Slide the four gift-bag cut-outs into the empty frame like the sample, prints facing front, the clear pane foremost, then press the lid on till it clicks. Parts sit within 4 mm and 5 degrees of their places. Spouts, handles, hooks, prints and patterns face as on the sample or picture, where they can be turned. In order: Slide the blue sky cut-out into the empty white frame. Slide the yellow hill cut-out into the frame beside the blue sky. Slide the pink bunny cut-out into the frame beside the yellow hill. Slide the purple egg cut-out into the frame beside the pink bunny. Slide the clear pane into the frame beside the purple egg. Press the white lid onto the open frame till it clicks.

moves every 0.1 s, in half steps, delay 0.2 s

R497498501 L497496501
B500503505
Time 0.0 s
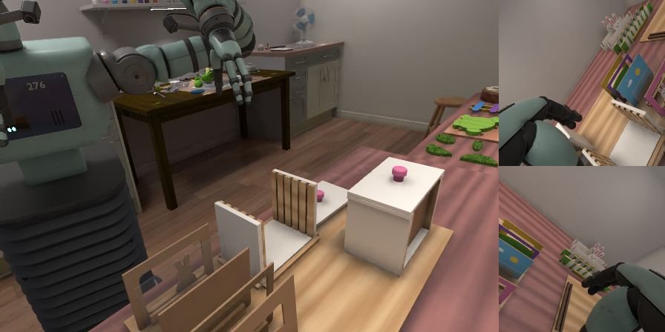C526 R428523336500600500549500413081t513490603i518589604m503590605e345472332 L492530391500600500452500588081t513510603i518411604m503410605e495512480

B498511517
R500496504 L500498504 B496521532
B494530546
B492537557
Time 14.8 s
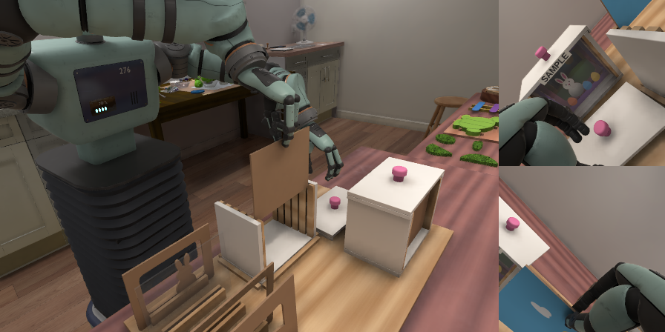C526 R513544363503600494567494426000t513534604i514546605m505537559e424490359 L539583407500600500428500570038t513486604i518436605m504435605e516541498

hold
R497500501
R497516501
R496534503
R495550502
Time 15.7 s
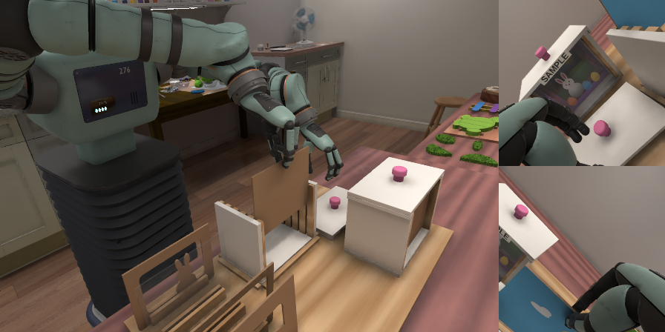C526 R513555363503600494567494426000t513534604i514546605m505537559e426496358 L538583407500600500428500570038t513486604i518436605m504435605e516541498

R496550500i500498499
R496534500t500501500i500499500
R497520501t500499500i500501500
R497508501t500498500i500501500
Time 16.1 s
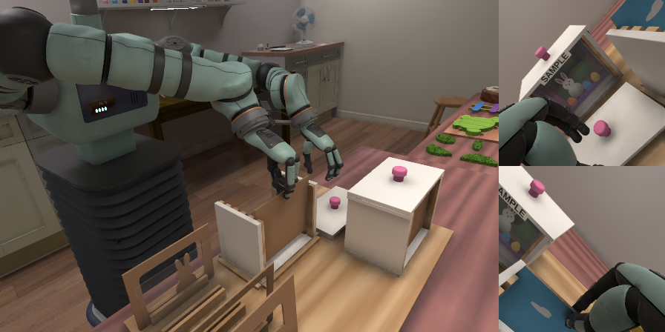C526 R513569363503600494567494426000t513534604i514546605m505537559e428503357 L538583407500600500428500570038t513486604i518436605m504435605e516541498

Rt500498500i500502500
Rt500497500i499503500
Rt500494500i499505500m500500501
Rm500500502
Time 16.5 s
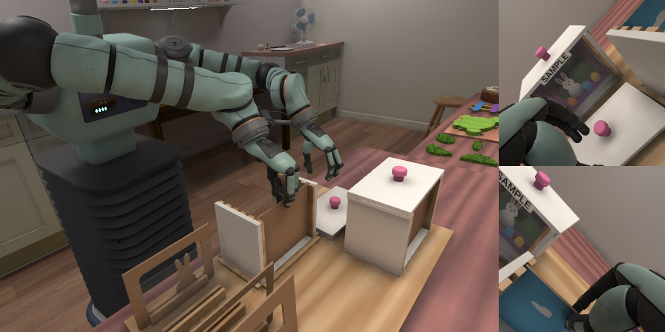C526 R513572363503600495567494426000t512532605i514547605m505537559e429505357 L538583407500600500428500570038t513486604i518436605m504435605e516541498

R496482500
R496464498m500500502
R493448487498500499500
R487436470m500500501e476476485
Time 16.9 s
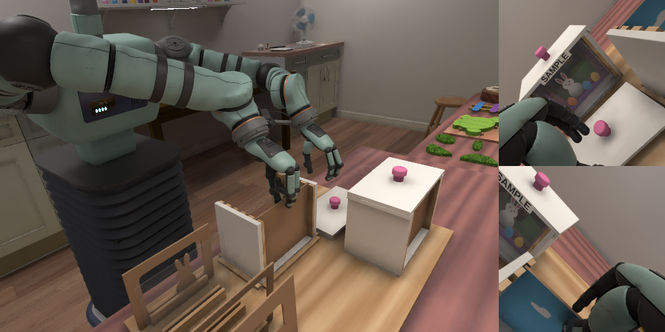C526 R513571363503600494567494426005t512527605i513551605m505537560e429504357 L539583407500600500428500570038t513486604i518436605m504435605e516541498

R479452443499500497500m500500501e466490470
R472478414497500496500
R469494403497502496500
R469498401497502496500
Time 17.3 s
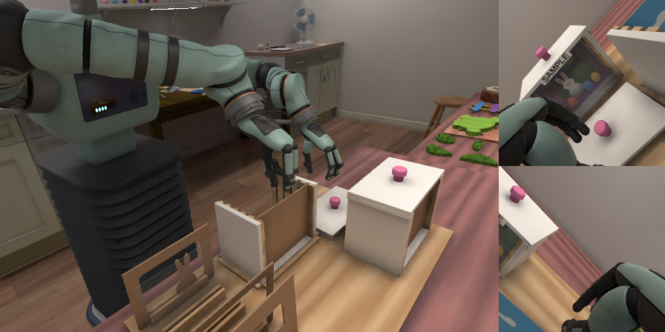C526 R511560356504600494567492426006t512526605i513552606m505537562e423499353 L538583407500600500428500570038t513486604i518436605m504435605e516541498

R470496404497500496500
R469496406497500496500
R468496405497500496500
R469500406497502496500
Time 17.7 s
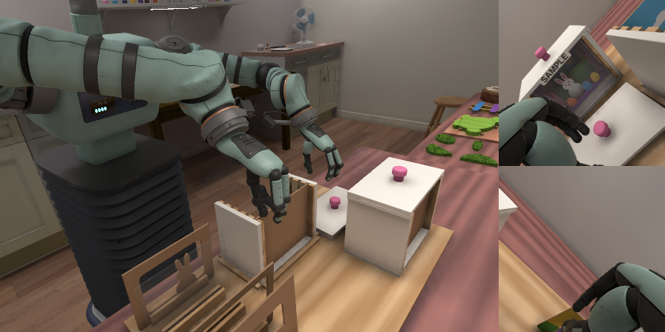C526 R505560334507599492566490426006t512526605i513552606m505537562e413501345 L538583407500600500428500570038t513486604i518436605m504435605e516541498

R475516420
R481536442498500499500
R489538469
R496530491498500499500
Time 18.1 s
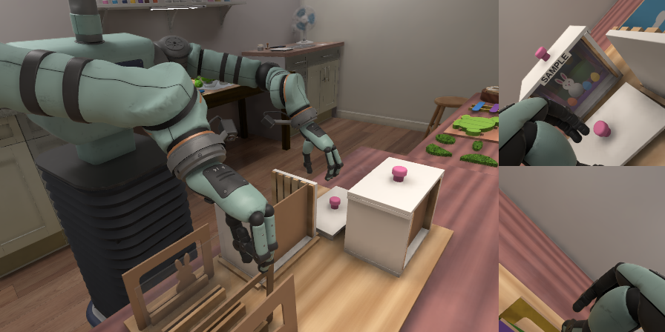C526 R500561313509599491565487425006t512526605i513552606m505537562e407505340 L538583407500600500428500570038t513486604i518436605m504435605e516541498

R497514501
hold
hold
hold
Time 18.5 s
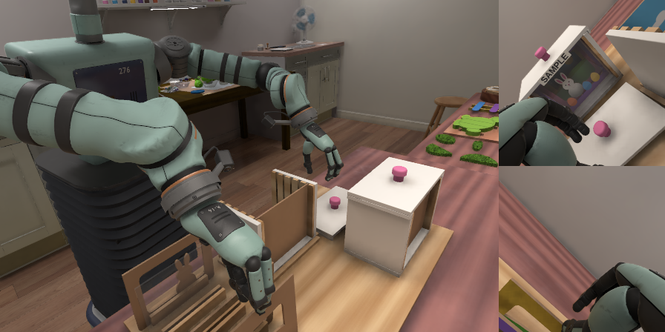C526 R499568309509599490566487426006t512526605i513552606m505537562e406509339 L538583407500600500428500570038t513486604i518436605m504435605e516541498

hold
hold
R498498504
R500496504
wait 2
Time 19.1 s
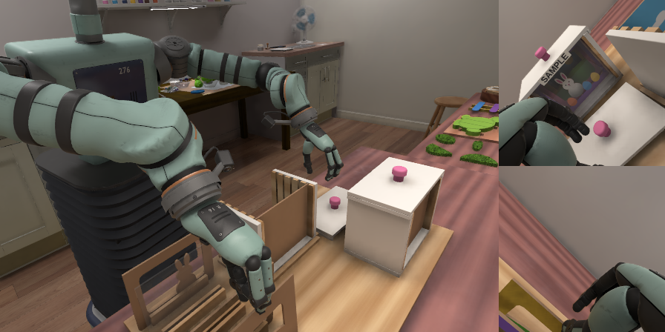C526 R499568309509599490565486426006t512526605i513552606m505537562e406509339 L538583407500600500428500570038t513486604i518436605m504435605e516541498

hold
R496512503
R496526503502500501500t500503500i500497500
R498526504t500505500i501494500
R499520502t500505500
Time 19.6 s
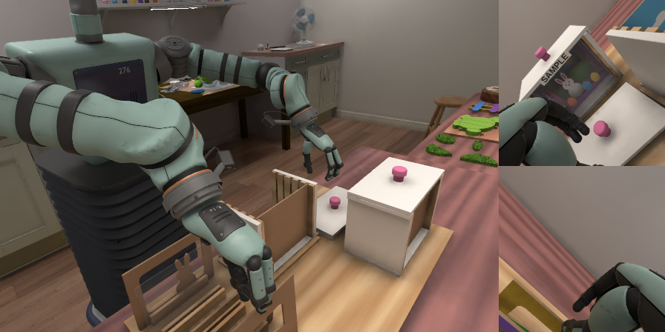C526 R499570309509599490565486426006t512526605i513552606m505537562e407510339 L538583407500600500428500570038t513486604i518436605m504435605e516541498

R497508501t500505500i501494500
Rt500505500i501494500
Rt500505500
Rt500502499
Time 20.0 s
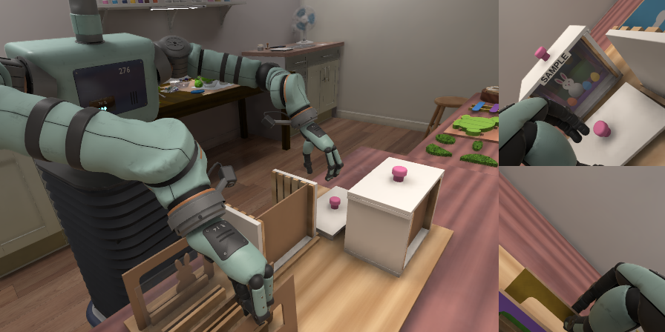C526 R499575309509599491566487426000t513531605i514547606m505537562e408512339 L538583407500600500428500570038t513486604i518436605m504435605e516541498

Rt500504498i500496498m500500499
Rm500500497
Ri500497499
hold
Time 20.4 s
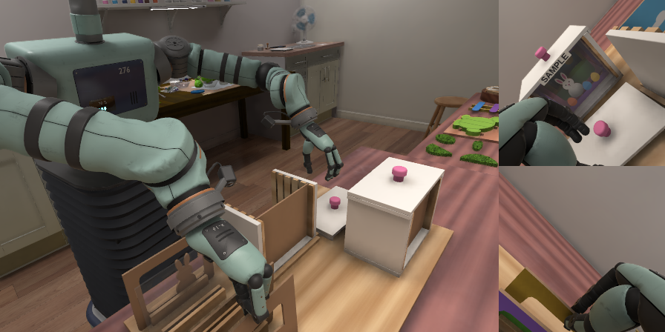C526 R499574309509599491566487426000t512532605i514543606m505537562e408512339 L538583407500600500428500570038t513486604i518436605m504435605e516541498

hold
R497492501
R497486501
R498472504
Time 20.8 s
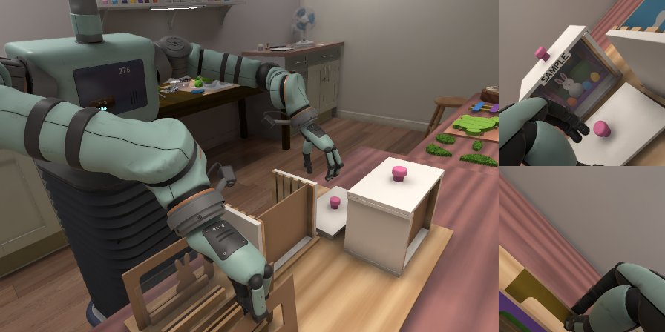C526 R499574309509599491566487426000t512531605i514543605m505537559e408512339 L538583407500600500428500570038t513486604i518436605m504435605e516541498

R498456504
R496438503
R498424504
R498412504502500501500
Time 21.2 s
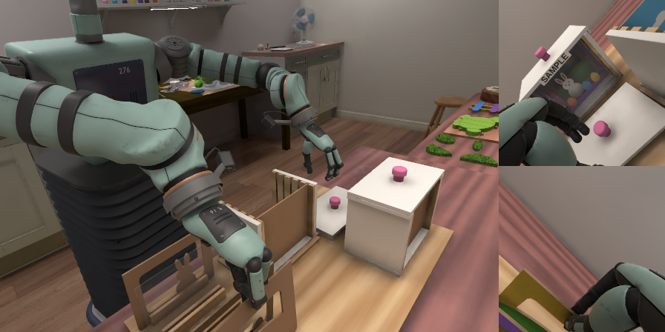C526 R499567309509599491565487426000t512531605i514543605m505537559e407509339 L538583407500600500428500570038t513486604i518436605m504435605e516541498

R497406505504500502500
R500410513
R501420523504498502500
R500434537t502505499i500499500m500500499
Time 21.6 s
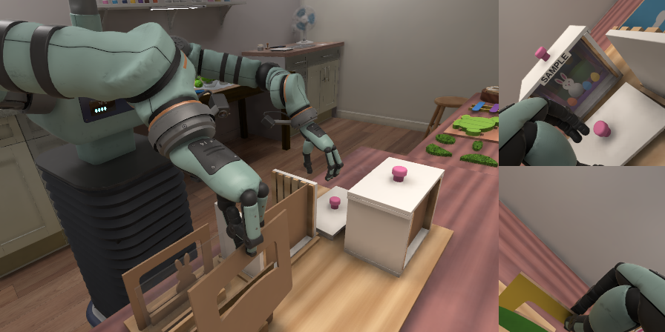C526 R499548310508599492566489425000t512531605i514543605m505537559e405500341 L538583407500600500428500570038t513486604i518436605m504435605e516541498

R501450553504500500500
R503468570
R505480583504500502500
R508490591
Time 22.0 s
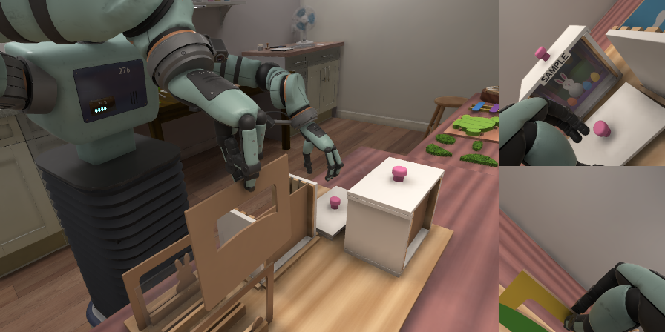C526 R499536320508600495566491426000t513532605i514544606m505537559e405492343 L538583407500600500428500570038t513486604i518436605m504435605e516541498

R508496598502500501500
R510500599503500499500
R512504595
R516506588502500501500
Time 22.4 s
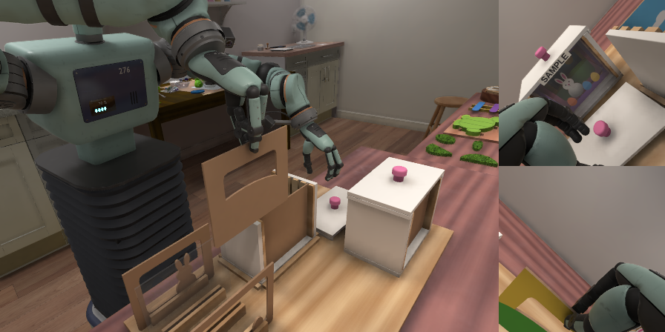C526 R501534340507600496566493425000t513532605i514544606m505537559e407487347 L538583407500600500428500570038t513486604i518436605m504435605e516541498

R519510581
R524512565
R522512548
R515508531
